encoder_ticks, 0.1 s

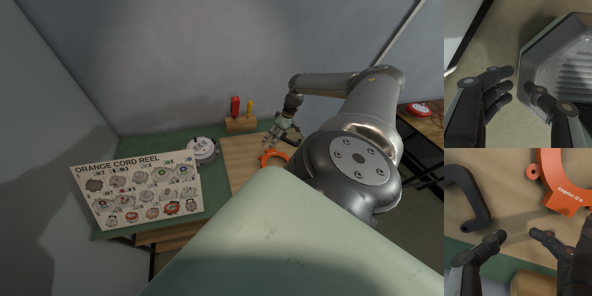R joints 95 92 -126 72 -61 11 -11, 305 -709 875, 0 4 -100, 10 99 4, 31, tips 0 -25 145, 23 96 135, 0 24 147, -23 101 131. L joints 19 25 -128 49 -1 -18 -146, 121 283 435, 1 -1 -100, 1 -100 1, 13, tips 0 17 145, 23 -15 147, 0 -15 147, -23 -15 147. Torso joints 818. Base. Head -46 52. Camera 105 -56 1538, 43 -44 -79, -72 -70 0
3134,3091,618,2869,1351,2170,1921,31,0,-25,145,23,96,135,0,24,147,-23,101,131,2266,2328,595,2606,2042,1843,392,13,0,17,145,23,-15,147,0,-15,147,-23,-15,147,818,0,0,2048,1528,2636

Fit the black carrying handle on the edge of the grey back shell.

3096,3085,604,2786,1381,2229,1793,31,0,-26,145,23,101,131,0,23,147,-23,104,128,2266,2328,595,2605,2041,1843,392,14,0,17,145,23,-15,147,0,-15,147,-23,-15,147,818,0,0,2048,1528,2636
